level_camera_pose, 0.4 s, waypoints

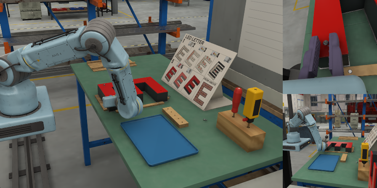R -114 555 1156, -39 20 90, 92 2 39, 16. Base. Camera 622, 0 42 91, 100 -1 0
R471639539461520590592502539016 B500500500

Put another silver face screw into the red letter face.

R473633540462521590592502539016
